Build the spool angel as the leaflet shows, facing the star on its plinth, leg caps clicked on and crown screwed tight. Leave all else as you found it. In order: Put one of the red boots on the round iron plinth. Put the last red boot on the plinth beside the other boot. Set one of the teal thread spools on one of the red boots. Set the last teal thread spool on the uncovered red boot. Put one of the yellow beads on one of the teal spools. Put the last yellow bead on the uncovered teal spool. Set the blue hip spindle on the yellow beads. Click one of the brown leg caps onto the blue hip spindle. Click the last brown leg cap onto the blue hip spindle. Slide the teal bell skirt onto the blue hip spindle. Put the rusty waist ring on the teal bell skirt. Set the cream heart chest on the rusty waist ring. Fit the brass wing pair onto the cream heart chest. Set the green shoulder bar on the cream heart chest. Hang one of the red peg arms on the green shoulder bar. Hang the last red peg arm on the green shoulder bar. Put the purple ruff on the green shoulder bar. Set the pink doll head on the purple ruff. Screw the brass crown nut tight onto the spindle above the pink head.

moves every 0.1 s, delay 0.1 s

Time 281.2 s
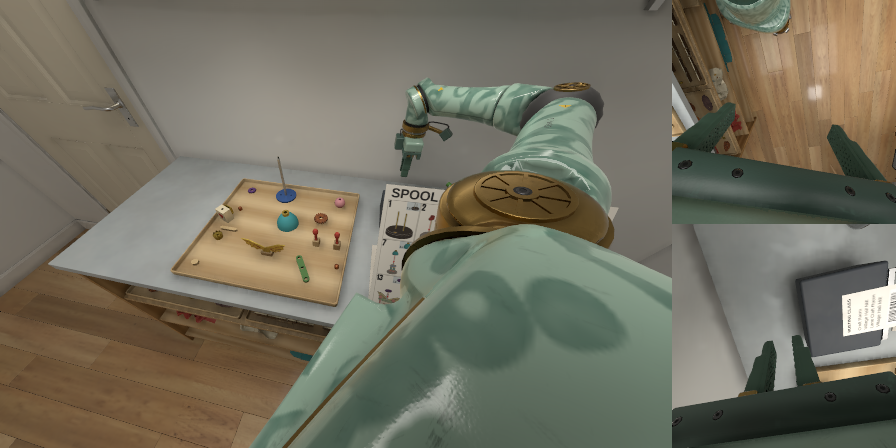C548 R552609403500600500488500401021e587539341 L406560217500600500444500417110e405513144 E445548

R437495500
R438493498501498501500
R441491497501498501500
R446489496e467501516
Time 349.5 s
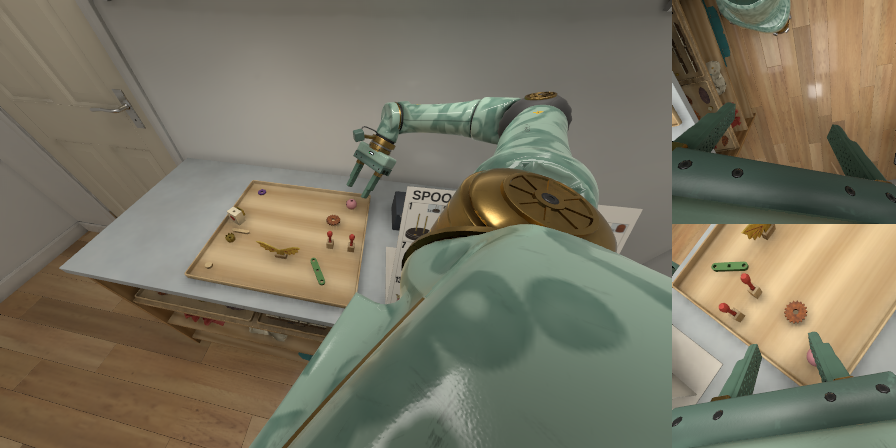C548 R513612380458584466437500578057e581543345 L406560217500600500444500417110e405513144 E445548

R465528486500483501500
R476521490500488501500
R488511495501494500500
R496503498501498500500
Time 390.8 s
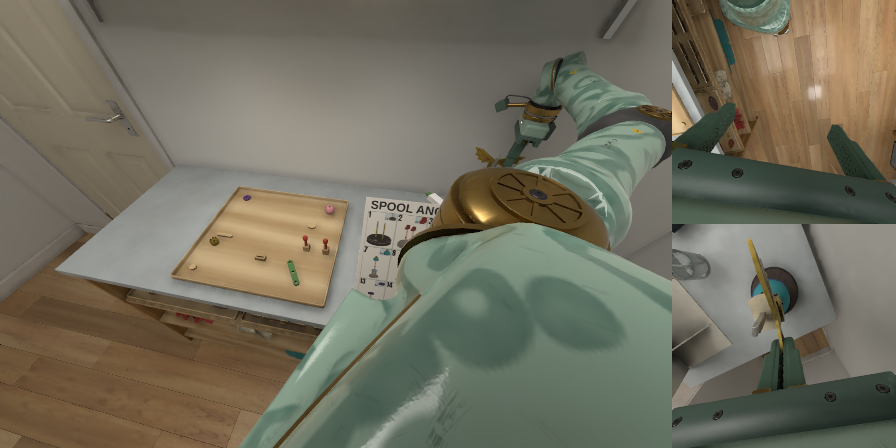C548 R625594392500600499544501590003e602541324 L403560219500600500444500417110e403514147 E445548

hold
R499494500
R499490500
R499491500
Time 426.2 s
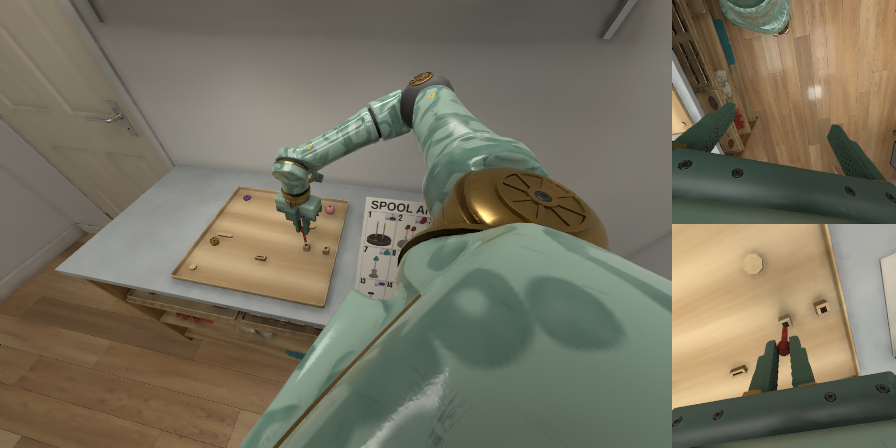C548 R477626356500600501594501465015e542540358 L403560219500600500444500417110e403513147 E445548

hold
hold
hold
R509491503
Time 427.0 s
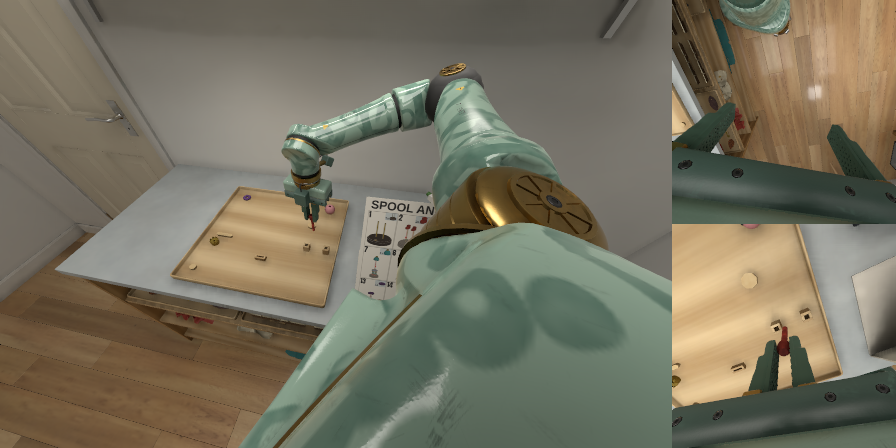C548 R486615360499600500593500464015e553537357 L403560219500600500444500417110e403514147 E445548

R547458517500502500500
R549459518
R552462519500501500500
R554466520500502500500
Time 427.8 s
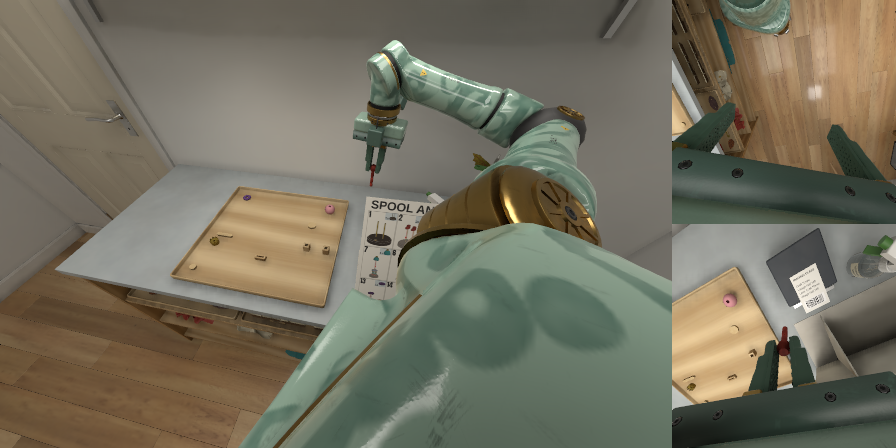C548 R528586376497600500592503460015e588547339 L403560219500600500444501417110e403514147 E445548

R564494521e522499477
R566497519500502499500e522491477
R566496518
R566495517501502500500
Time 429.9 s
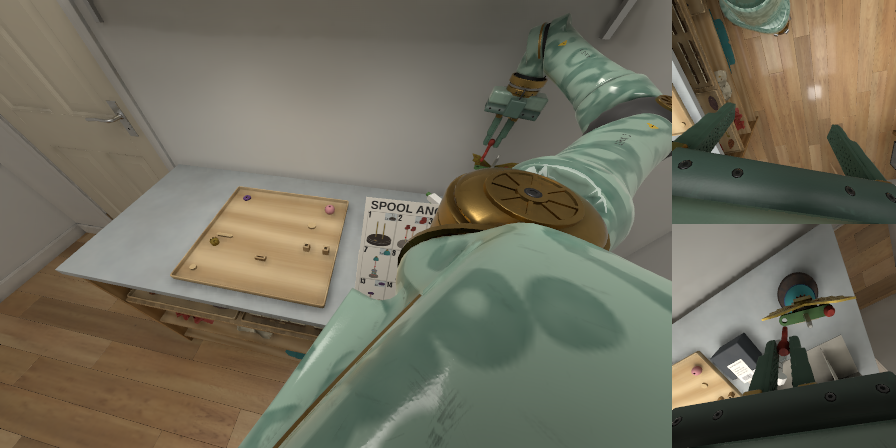C548 R607580395496600500589504454015e602538324 L403560220500600500444500417110e403514147 E445548

R500504501
R500505501
R501505501
R501505501
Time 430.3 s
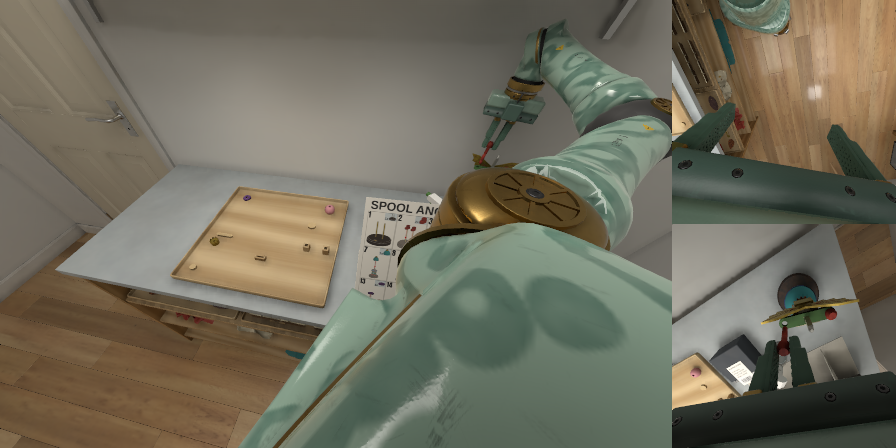C548 R607582395496600500589504454015e602539324 L403560220500600500444500417110e403514147 E445548

R501505501
R500505500
R500504500
R500504500
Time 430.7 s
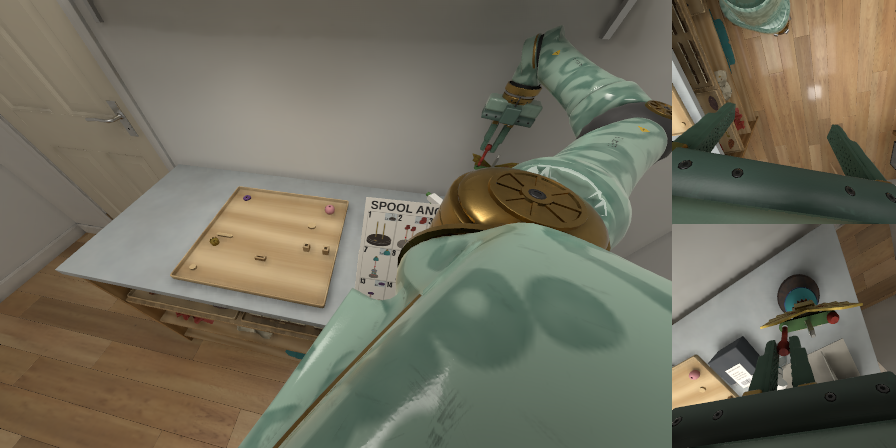C548 R607585396496600500589504454015e601540324 L403560220500600500444500417110e403514147 E445548

R500505500
R500505499
hold
hold
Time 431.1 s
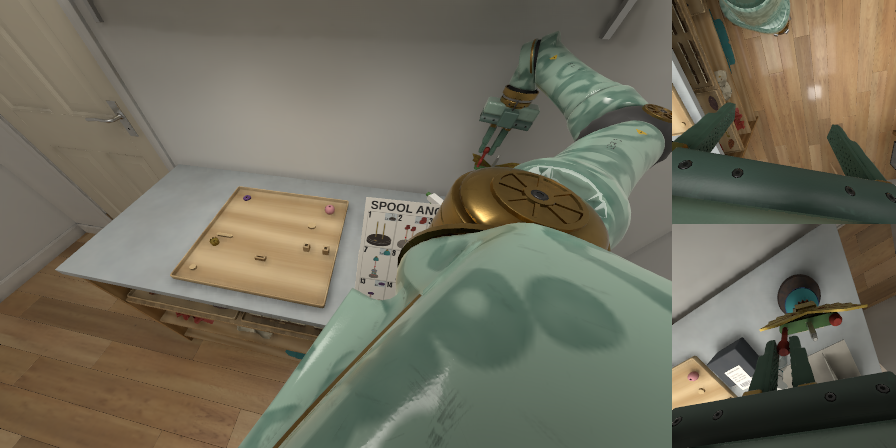C548 R607587396496600500589504454015e602541324 L403560220500600500444500417110e403514147 E445548

R500500500
hold
R500501500
R500509500
R500517500e500512499
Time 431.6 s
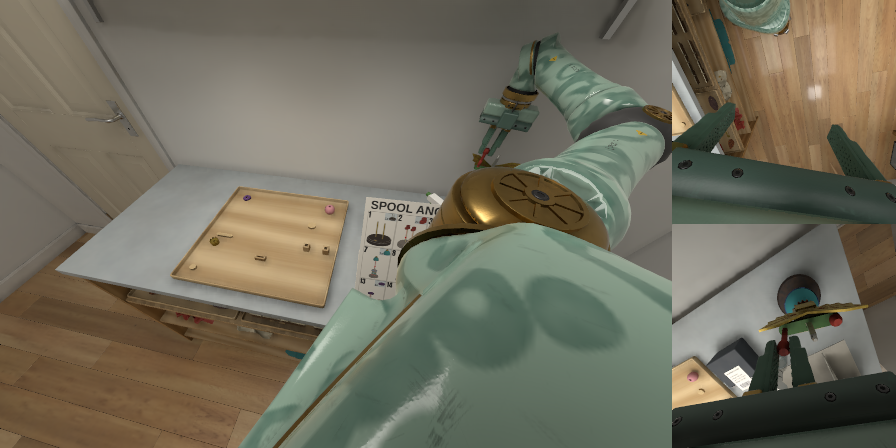C548 R607587396496600500589504454015e602541324 L403560220500600500444500417110e403514147 E445548

R500521500
R500521500
R500516499
R500510499
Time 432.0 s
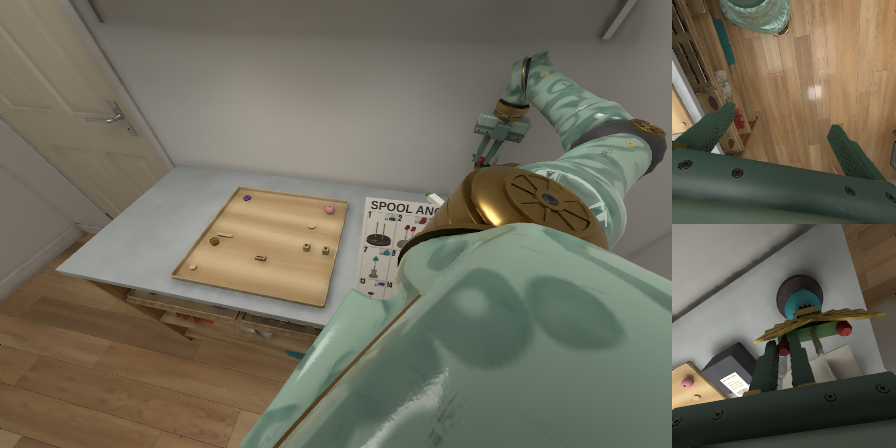C548 R607595396496600500589504454015e602546324 L403560220500600500444500417110e403514147 E445548

R501504499
R501501500500500500510
R501501500500500500508
hold
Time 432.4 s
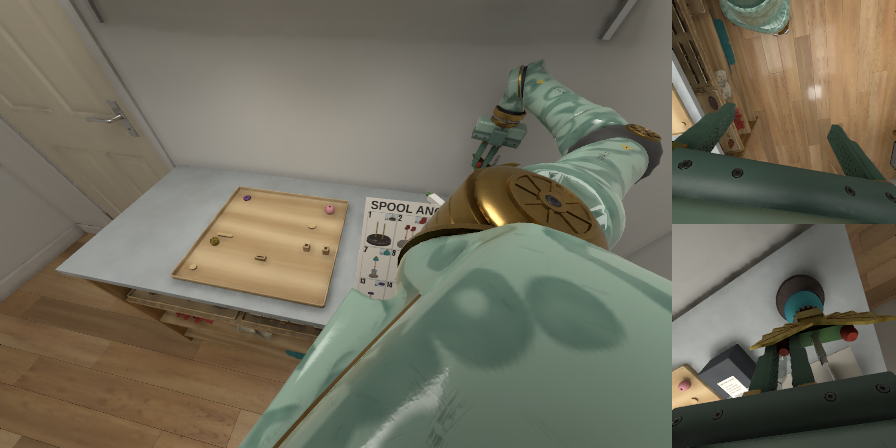C548 R607598396496600500589504455023e602547324 L403560220500600500444500417110e403514147 E445548

hold
hold
hold
hold
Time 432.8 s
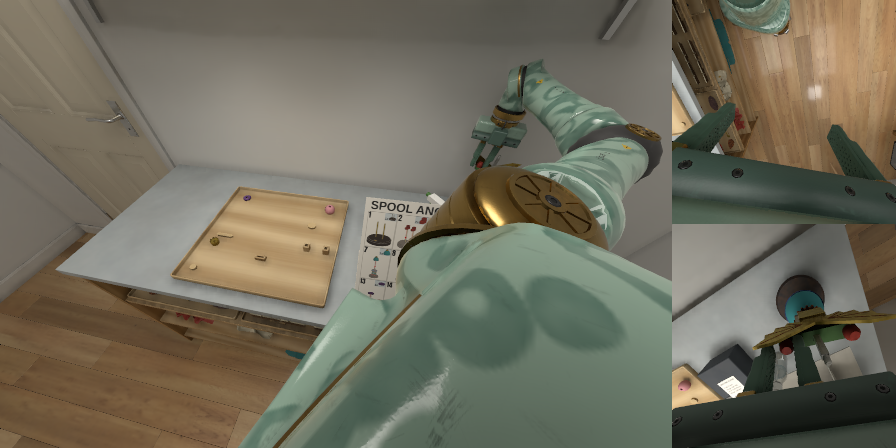C548 R607598396496600500589503455023e602547324 L403560220500600500444500417110e403514147 E445548

hold
hold
hold
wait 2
R501492500
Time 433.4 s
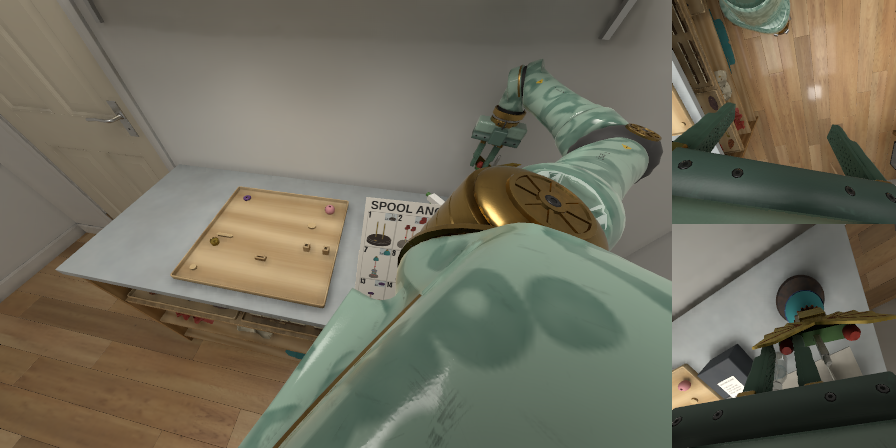C548 R607598396496600500589503455023e602547324 L403560220500600500444500417110e403514147 E445548

R499484500
R488481499
R473485499500501500522
R457497498e500507500
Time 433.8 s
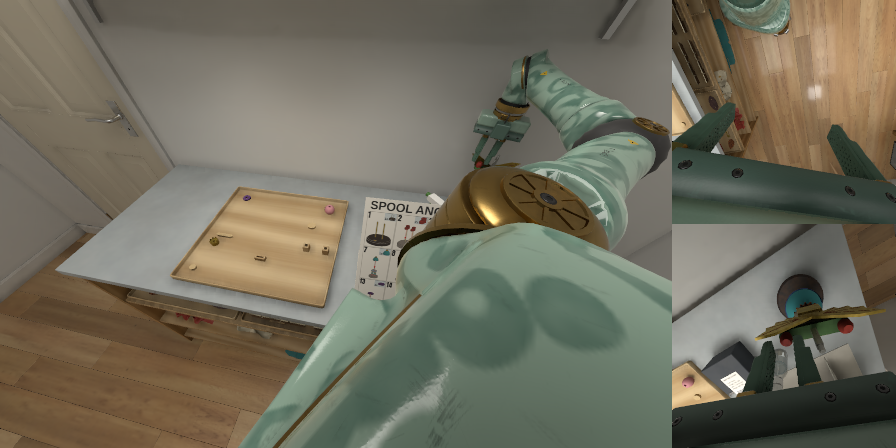C548 R605593396496600500589504454023e602545323 L403560220500600500444500417110e403514147 E445548

R446509498500502500500e498513503
R440516498500502500500e495515506 Le500500500
R439516499500502500500e492513509
R439516499500502500500
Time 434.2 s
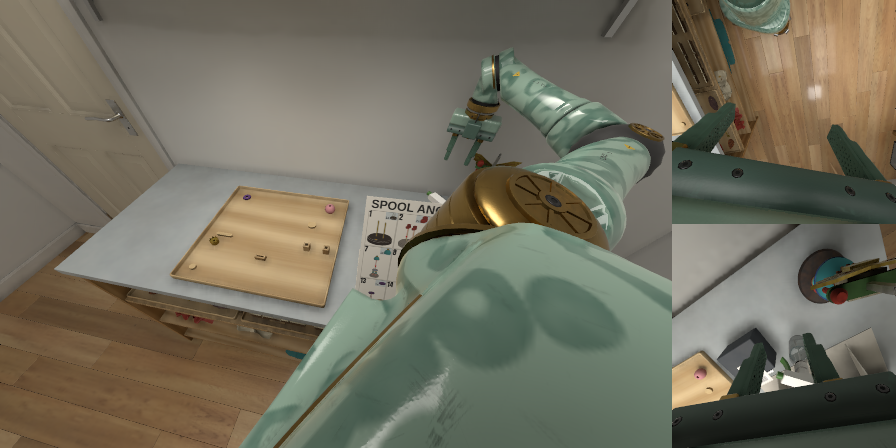C548 R585594395497600501588503452045e602548324 L403559219500600500444500417110e403513147 E445548

R439517499499502500500
R438517500499502500500
R438516501500502500500
R438515502500502500500e476499525
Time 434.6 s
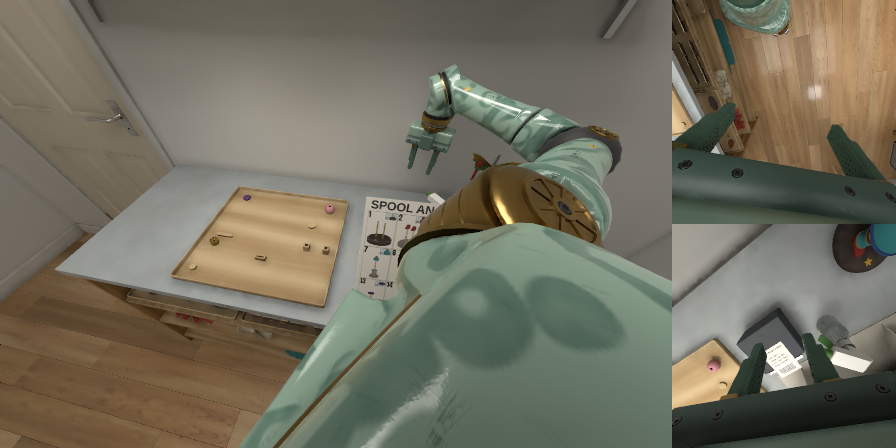C548 R560601395498600500586501450045e596550331 L403560219500600500444500417110e403513147 E445548

R438516502
R440517504500502500500
R442520505
R443523507501502500500
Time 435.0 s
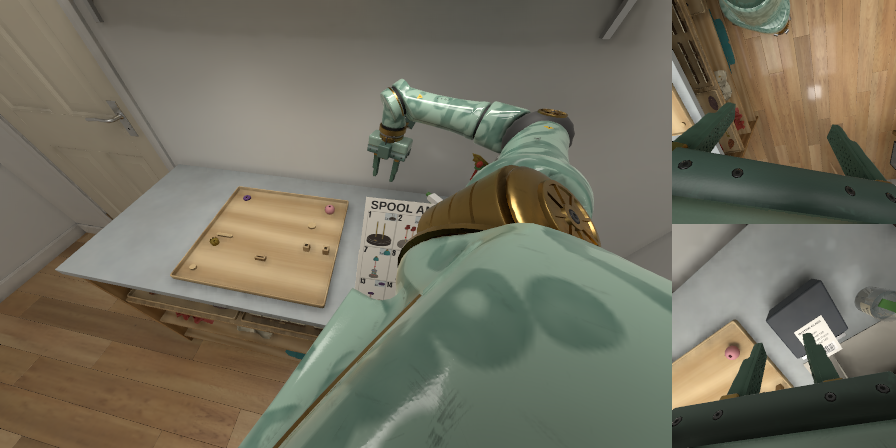C548 R535608395499600500585500448045e584548342 L403560220500600500444500417110e403514147 E445548

R443527509501503500500e449483529 Le500500499
R445530511
R446534510499502501500
R449532512500502501500
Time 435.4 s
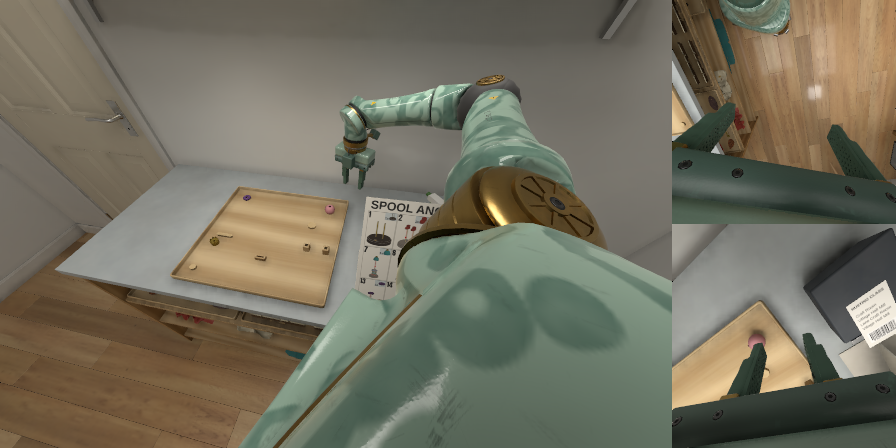C548 R512619398501600500584499445045e564540354 L403560219500600500444500417110e403513147 E445548

R455531513
R464526511501501500500
R475519508501501500500
R487510505
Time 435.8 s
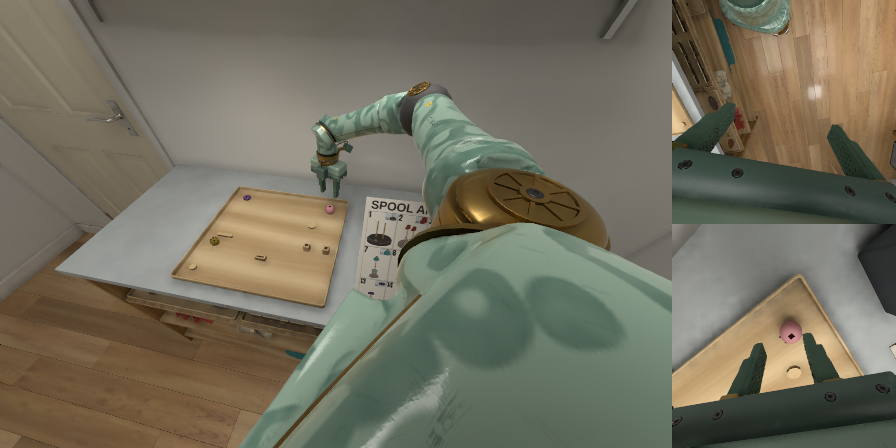C548 R493631403501600499582499443045e541545358 L403560219500600500444500417110e403513147 E445548

R496503502
hold
hold
hold
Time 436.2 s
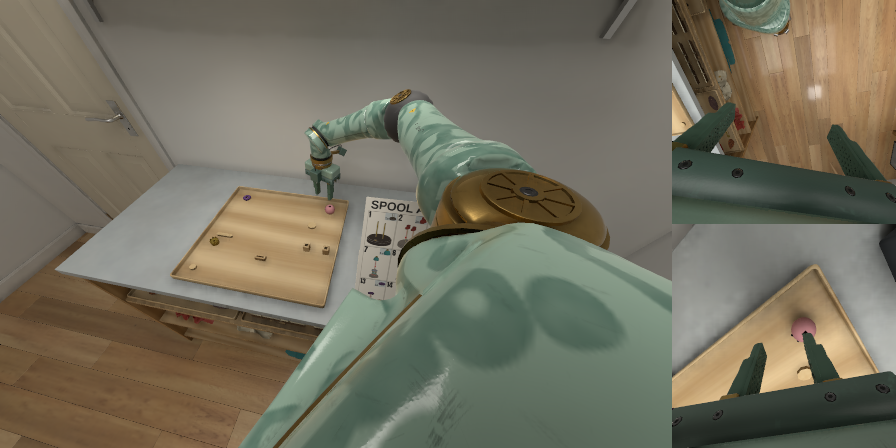C548 R490634404500600500582499443045e536547358 L403560219500600500444500417110e403513147 E445548

R500500500 B501501500
B504502500
B507503500
B509504500
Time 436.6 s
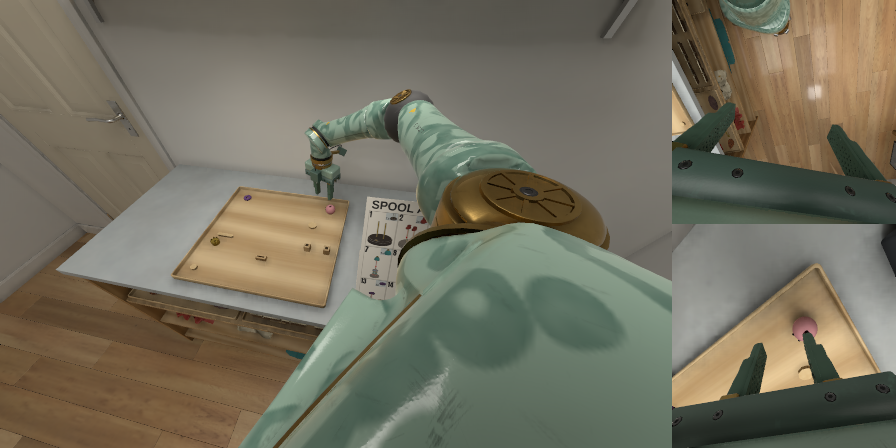C548 R489634404500600500582500443045e536547358 L403560220500600500444500417110e403513147 E445548

B512505500
B515506500
B517508500
B519509499
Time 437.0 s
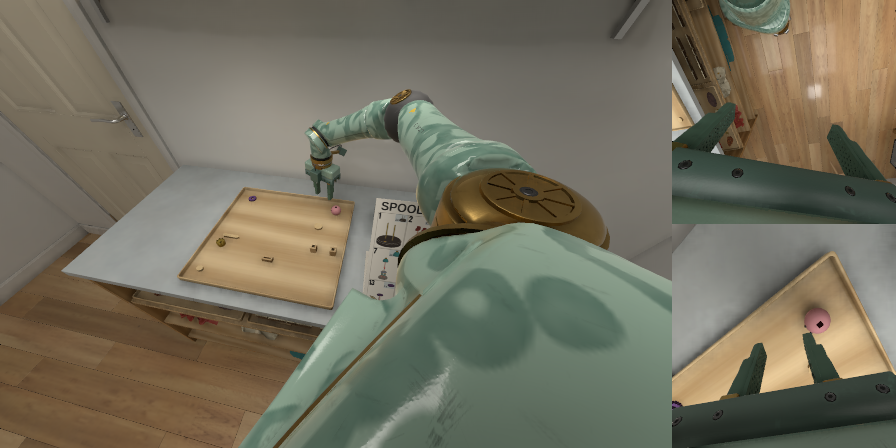C548 R489634404500600500582500443045e537547358 L403560219500600500444500417110e404513147 E445548

B522510499
B524511500
B525512500
B527512500
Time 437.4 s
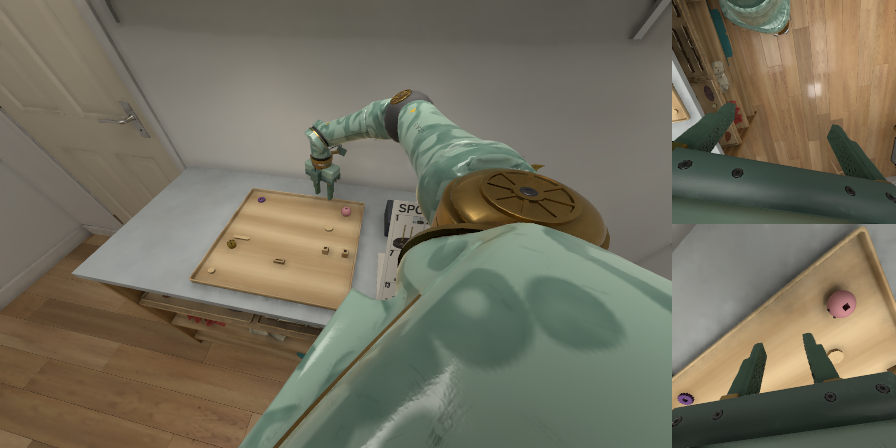C548 R489634404500600500582500443045e538547358 L403560219500600500444500417110e404513146 E445548

B528512500
B529513500
B530514499
B531514499
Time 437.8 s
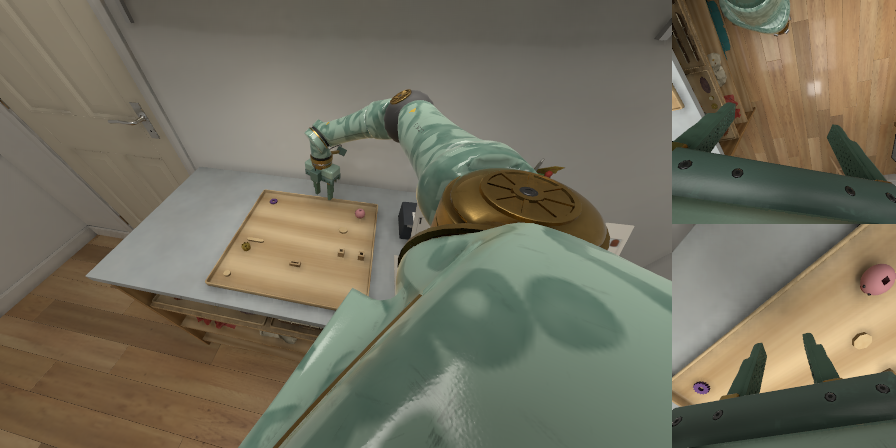C548 R489634404500600500582500443045e538547358 L403560219500600500444500417110e405513146 E445548

B532514500
B532515500
B531515500
B531514499
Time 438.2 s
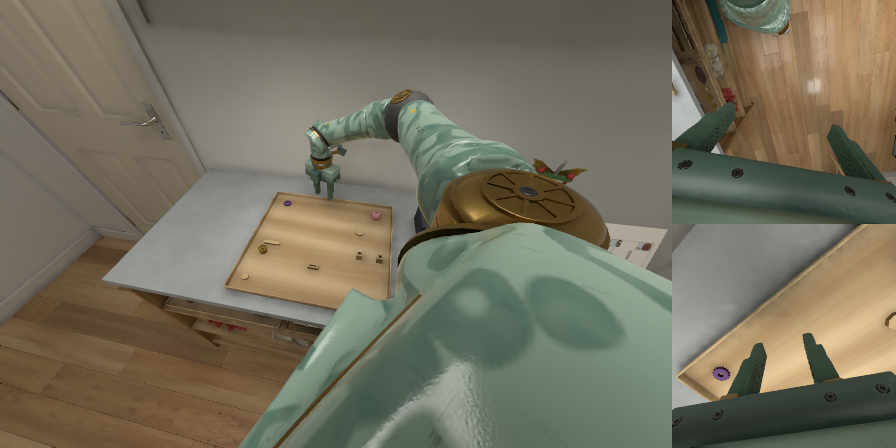C548 R490634404500600500582500443045e538547358 L403560219500600500444500417110e405513146 E445548

B531513500
B530513500
B528513500
B527513499
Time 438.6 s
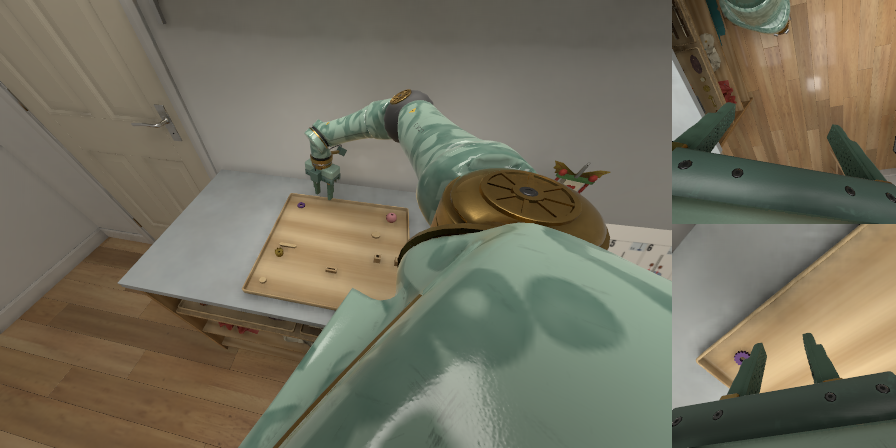C548 R490634404500600500582500443045e538547358 L403560219500600500444500417110e405513146 E445548

B525512499
B524511500
B522510500
B520509500
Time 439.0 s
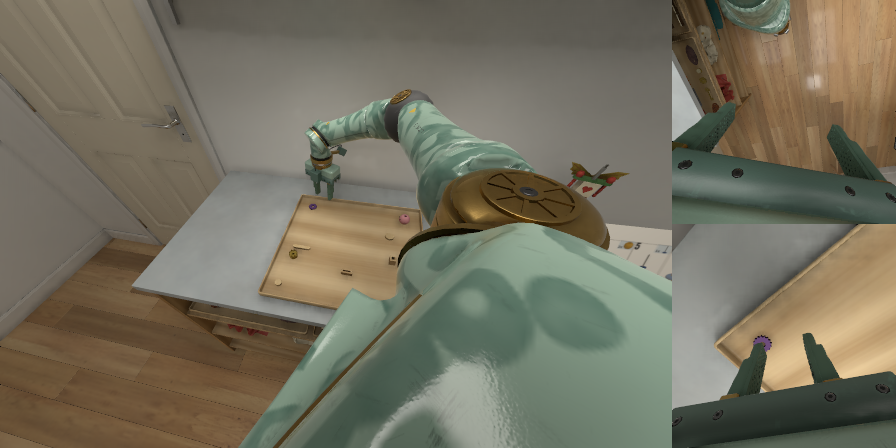C548 R490634404500600500582500443045e538547358 L403560219500600500444500417110e404513146 E445548

B517508500
B515506500
B512505500
B510504500
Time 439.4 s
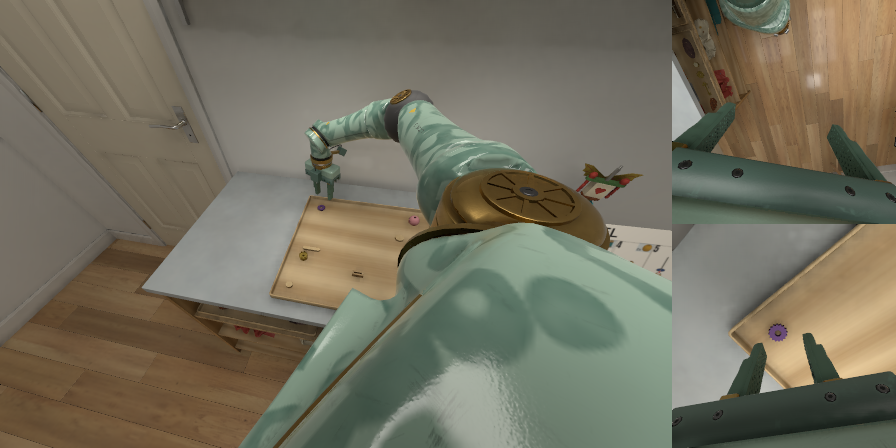C548 R490634404500600500582500443045e537547358 L403560220500600500444500417110e404513147 E445548

B507504500
B504502500
hold
hold
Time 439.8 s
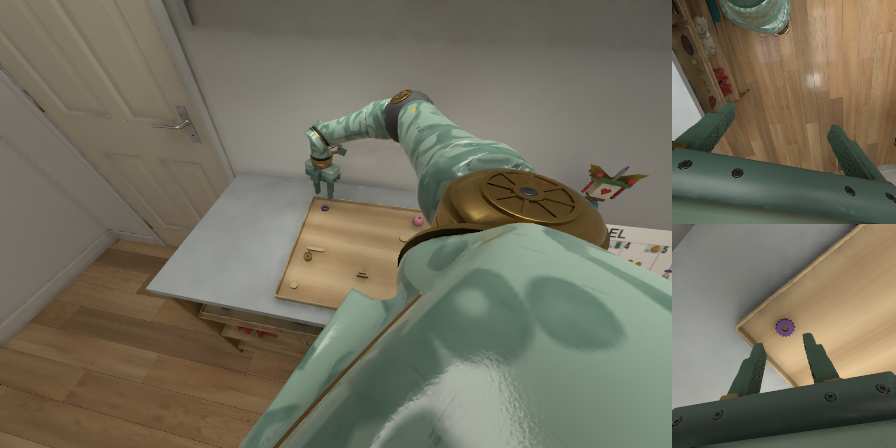C548 R490634404500600500582500443045e537547358 L403560220500600500444500417110e403513147 E445548

hold
hold
hold
hold
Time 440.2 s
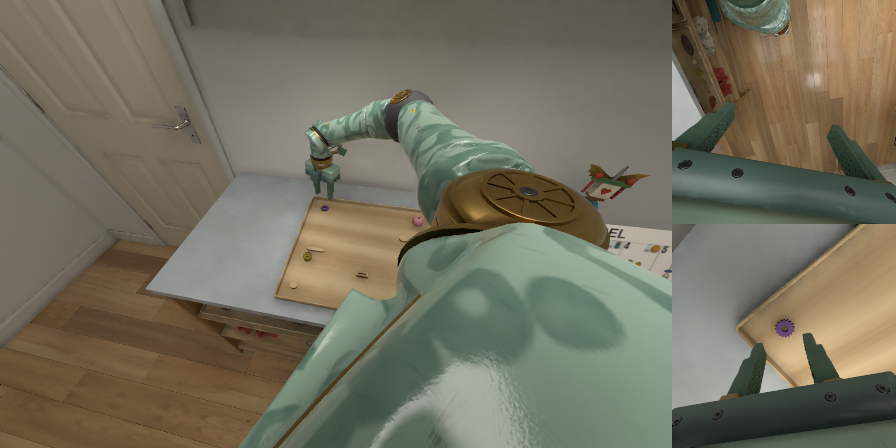C548 R490634404500600500582500443045e536547358 L403560219500600500444500417110e403513147 E445548

hold
R500505499
R499511499
R499512499
R500509499
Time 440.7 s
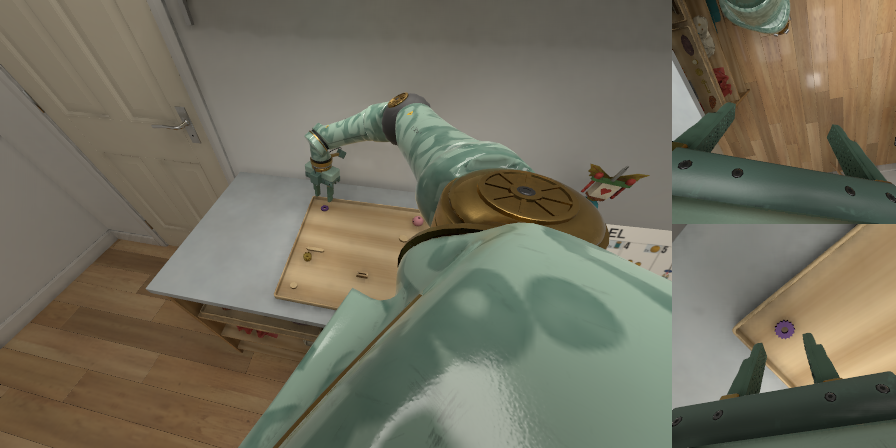C548 R489637404500600500582500443045e535548358 L403560219500600500444500417110e403513147 E445548

R501505499
hold
hold
hold
R500510499
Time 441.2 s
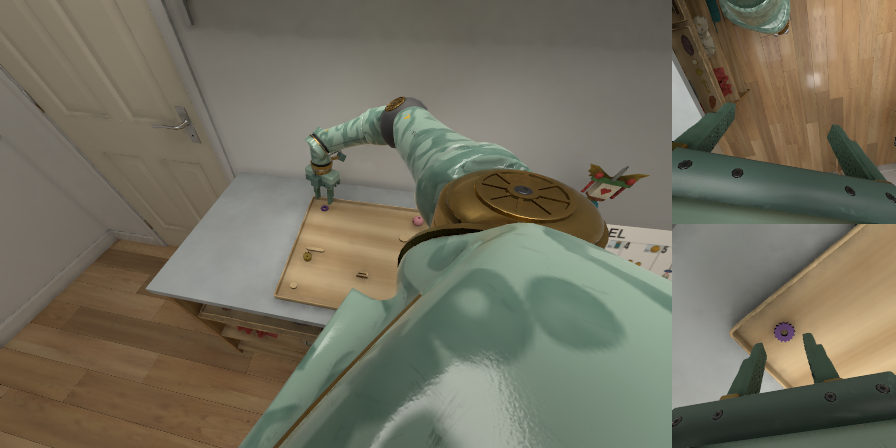C548 R489639403500600500582500443045e535550358 L403560219500600500444500417110e403513147 E445548

R500520499
R500523499
R500519500
R500513500
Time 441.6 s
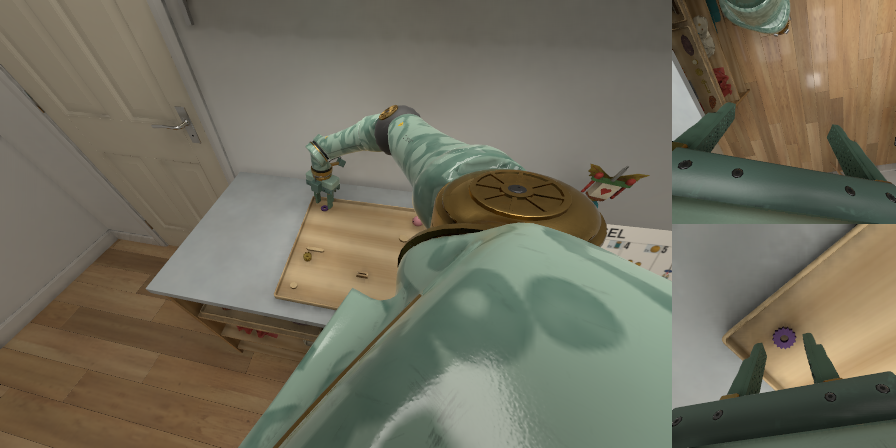C548 R489645403500600500582499443045e532554357 L403560219500600500444500417110e403513147 E445548

R500508500
R500504499
hold
hold
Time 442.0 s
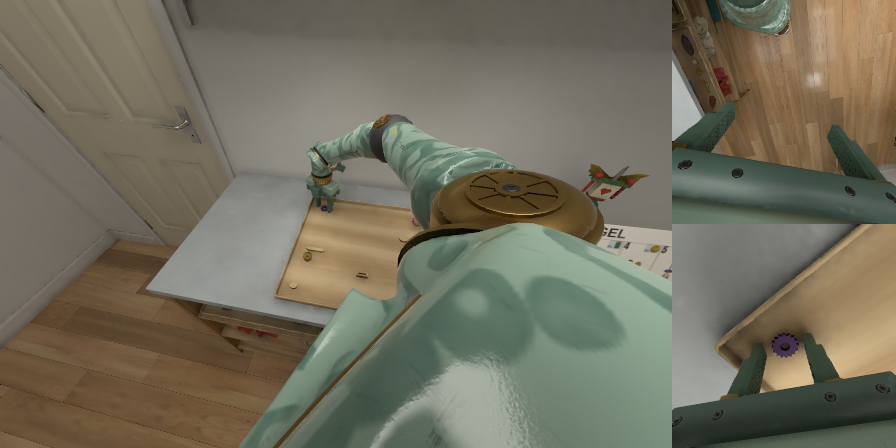C548 R489649403500600500582500443045e530557356 L403560219500600500444500417110e403513147 E445548

R501499500
R501499500500500501479
hold
hold
hold
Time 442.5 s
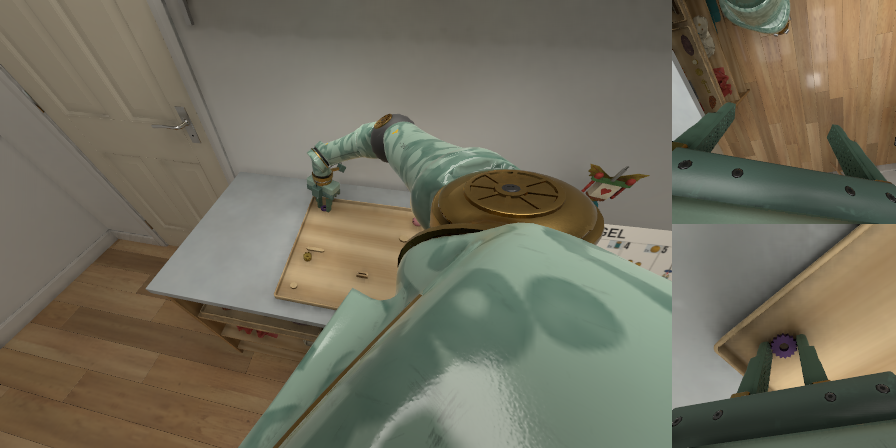C548 R489649403499600500582500443028e531557357 L403560219500600500444500417110e403513147 E445548

R500498500
R500491500500500500495
R500481500
R500470500
R500462499
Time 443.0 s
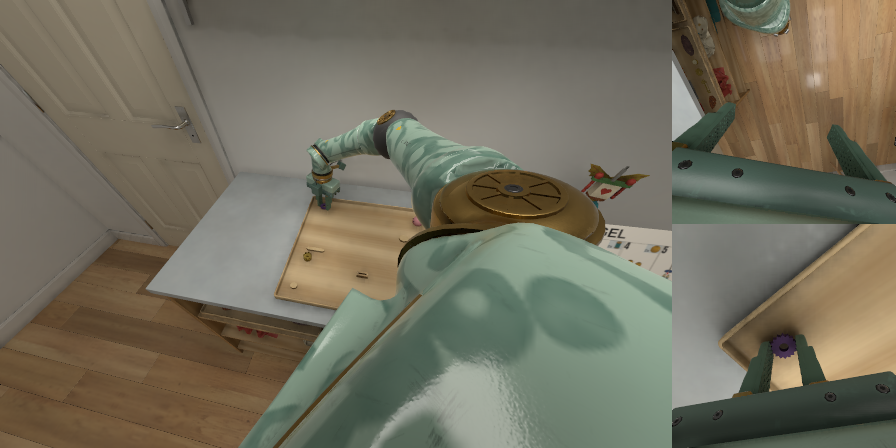C548 R489646403499600500582501443028e532554357 L403560219500600500444500417110e403513147 E445548

R500457499
R500456499
R500462500
R500469500
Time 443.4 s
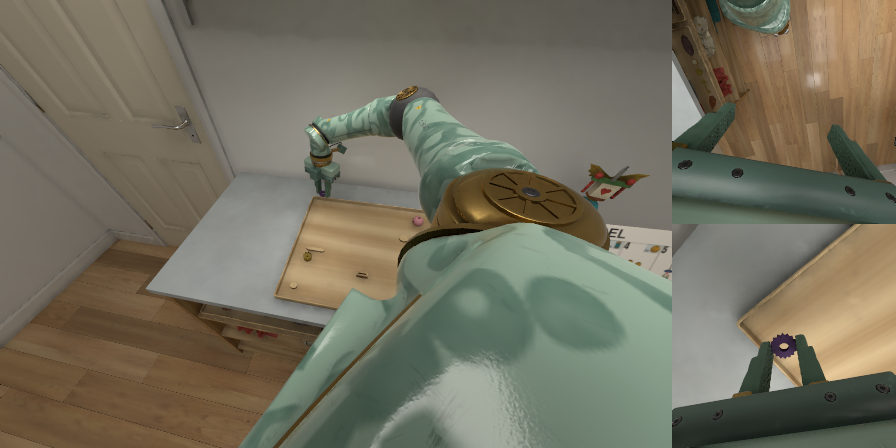C548 R489629403499600500582501443028e539545358 L403560219500600500444500417110e403513147 E445548

R501482500
hold
hold
hold
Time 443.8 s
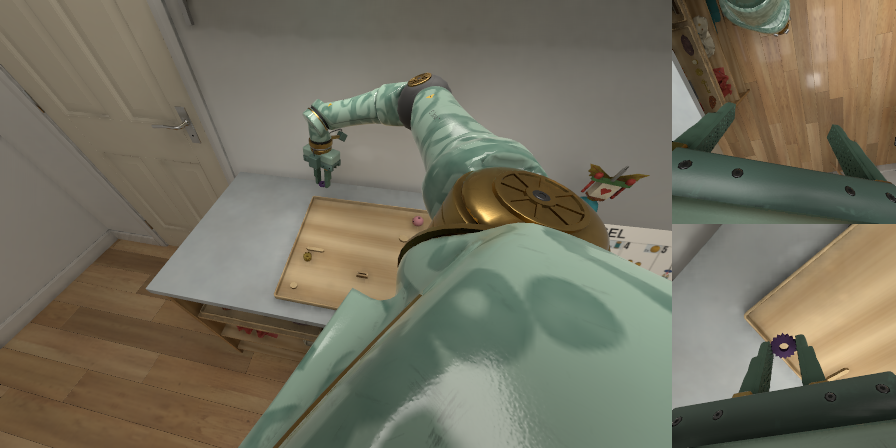C548 R489621403499600500582500443028e541541358 L403560219500600500444500417110e403513147 E445548

B498499500
B492496500
B483492500
R502499499 B473488500
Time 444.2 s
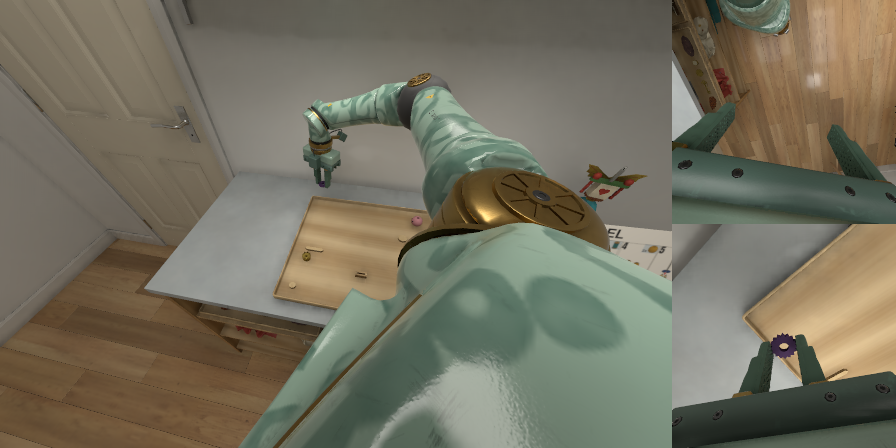C548 R490621403500600500582500443028e541541358 L403560219500600500444501417110e403513147 E445548

B465485500
B459482500
B454479501
B450477501
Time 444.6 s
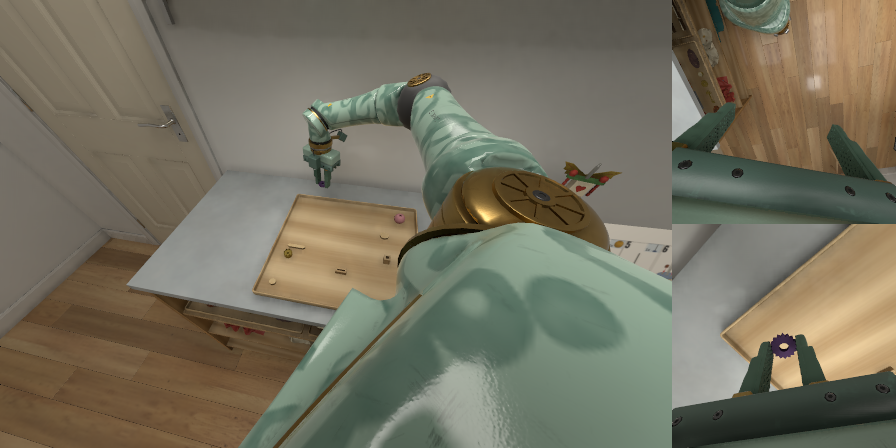C548 R489621403500600500582500443028e539541359 L403560220500600500444500417110e401513147 E445548

B448476500
B448476500
B449477500
B453479501
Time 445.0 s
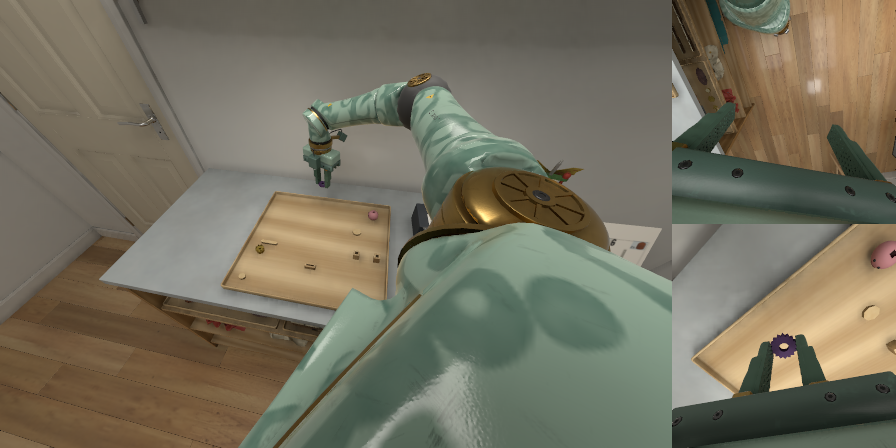C548 R489621403499600500582500443028e538541359 L403560219500600500444500417110e400513147 E445548

B458481500
B464484500
B472488500
B481492500
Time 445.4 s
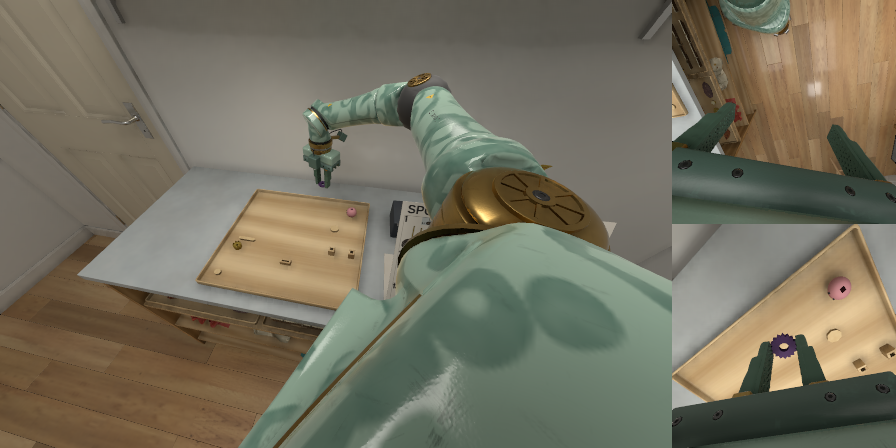C548 R489621403499600500582501443028e539541359 L403560219500600500444500417110e401513147 E445548

B491496500
hold
hold
hold
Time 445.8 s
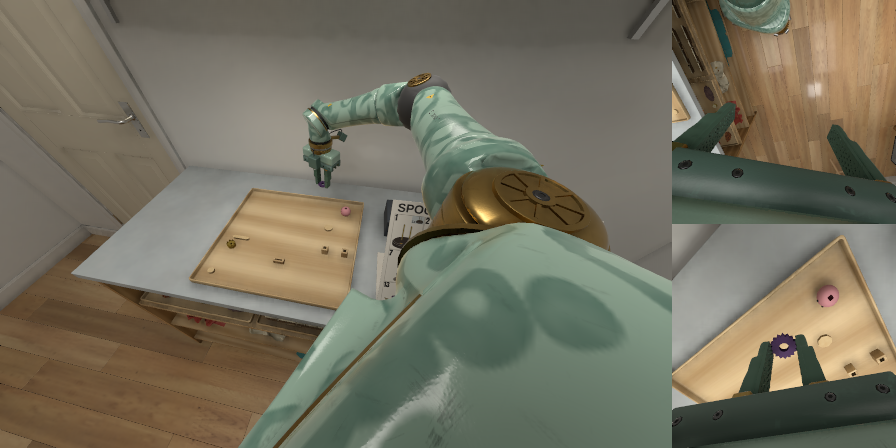C548 R489621403499600500582500443028e542541358 L403560219500600500444500417110e403513147 E445548

hold
R514492496
R527485493500499500500
R542478489
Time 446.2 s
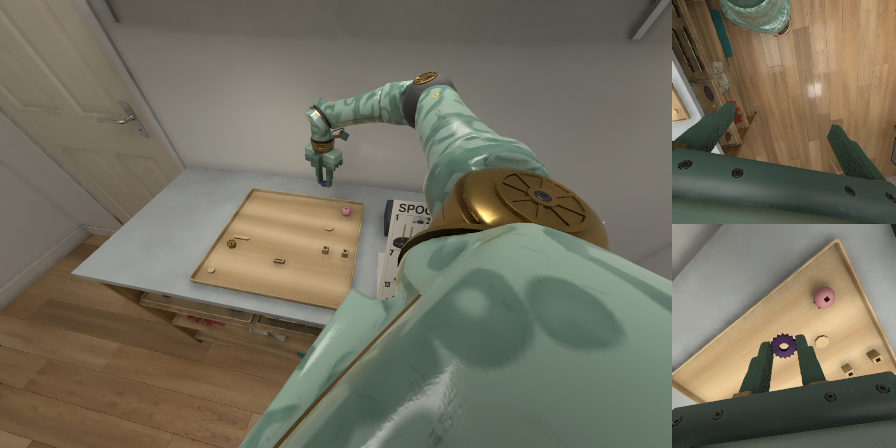C548 R493619402500600500582500443028e544541358 L403560219500600500444500417110e403513147 E445548

R551474487499498500500
R556471486499498500500
R558471487499498500500
R559471488500498499500
